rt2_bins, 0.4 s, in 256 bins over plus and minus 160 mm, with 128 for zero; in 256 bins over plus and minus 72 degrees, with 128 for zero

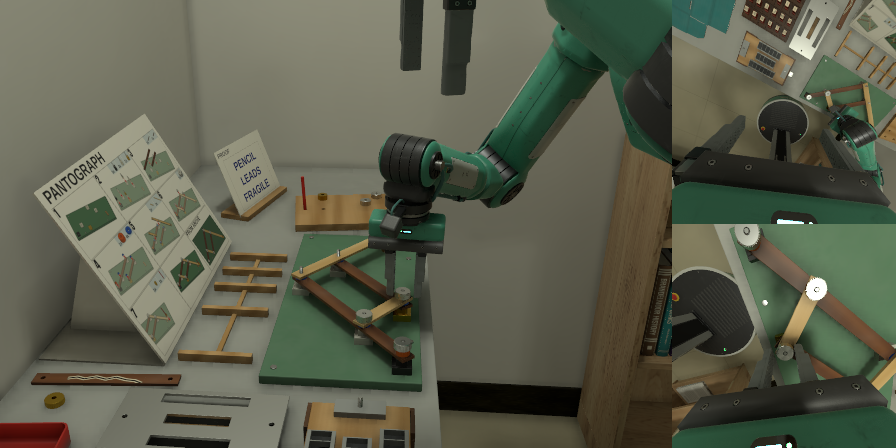R 422 -186 849, 0 -1 -100, 92 -39 1, 31. L 493 74 1237, 0 0 -100, 0 -100 0, 110. Base. Camera 723 699 1361, -20 -90 -40, -98 21 0

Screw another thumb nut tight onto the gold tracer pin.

0 128 128 128 129 129 201 183 128 128 128 128 128 128 0 128 128 128
